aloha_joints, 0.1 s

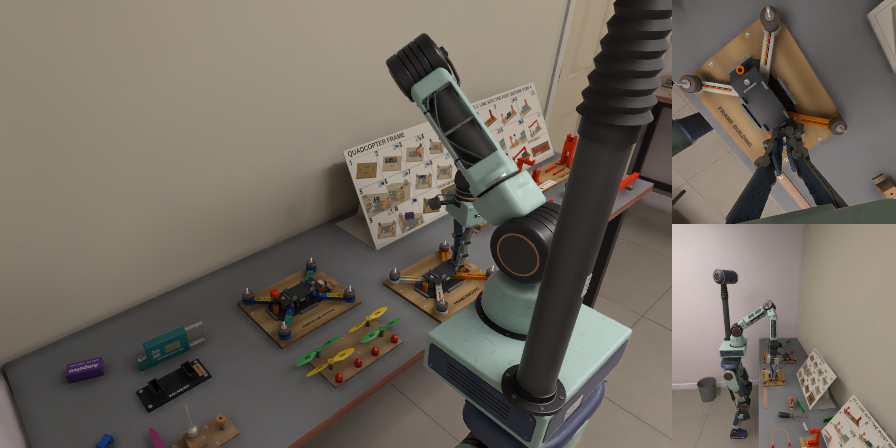R joints -1 50 -50 121 63 41 18, 342 -260 64, 0 0 -100, 94 -34 0, 7. Torso joints 429. Base. Camera -277 664 833, 66 -54 -53, -64 -77 -1
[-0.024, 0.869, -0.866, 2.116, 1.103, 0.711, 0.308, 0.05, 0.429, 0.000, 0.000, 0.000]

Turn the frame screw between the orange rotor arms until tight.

[-0.011, 0.859, -0.846, 2.110, 1.081, 0.699, 0.161, 0.09, 0.429, 0.000, 0.000, 0.000]
